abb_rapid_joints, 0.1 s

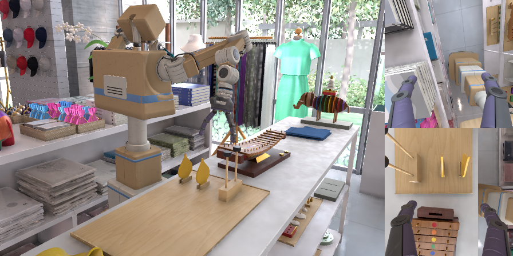R joints 120 33 76 133 54 15 -2, -38 -561 168, -28 -3 -96, -10 99 0, 126, tips 0 -74 146, 0 73 146. L joints 130 35 -104 117 -84 32 -100, 335 240 254, 0 0 -100, 0 -100 0, 126, tips 0 75 146, 0 -74 147. Torso joints 565. Base. Camera -942 -1289 498, 70 67 -25, 69 -72 1
T_ROB_R: MoveAbsJ [120.0,32.9,76.4,133.2,53.7,15.2,-2.1], vmax, fine, tool0;
T_ROB_R: g_MoveTo 126.1;
T_ROB_R: Set_thumb [0.0,-73.7,146.4];
T_ROB_R: Set_index [0.0,73.2,146.4];
T_ROB_L: MoveAbsJ [129.5,34.5,-104.0,116.8,-83.6,32.3,-99.8], vmax, fine, tool0;
T_ROB_L: g_MoveTo 126.1;
T_ROB_L: Set_thumb [0.0,74.6,146.0];
T_ROB_L: Set_index [0.0,-74.0,146.6];
Set_torso [564.6];
Set_base [0.0,0.0,0.0];

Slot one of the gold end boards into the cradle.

T_ROB_R: MoveAbsJ [120.2,33.4,76.2,133.1,53.7,15.1,-2.4], vmax, fine, tool0;
T_ROB_R: Set_thumb [0.0,-74.2,146.4];
T_ROB_R: Set_index [0.0,73.1,147.2];
T_ROB_L: MoveAbsJ [129.7,34.6,-103.7,117.4,-83.6,32.4,-99.2], vmax, fine, tool0;
